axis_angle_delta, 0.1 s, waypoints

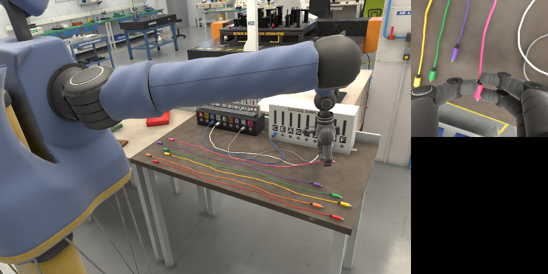R 732 -652 75, 0 -10 -100, 93 37 -3, 2, tips 0 -14 159, 15 9 159, -15 12 160. Base. Camera -346 -898 779, 70 55 -47, 57 -81 -10

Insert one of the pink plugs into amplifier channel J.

position: 2.7 2.1 0.3; rotation: -0.05 0.11 0.99 13.8; gripper: 0.0; thumb: 0.0 2.4 -1.7; index: 0.0 -1.8 -1.1; middle: 0.0 -2.1 -1.3
base: 0.0 0.0 0.0
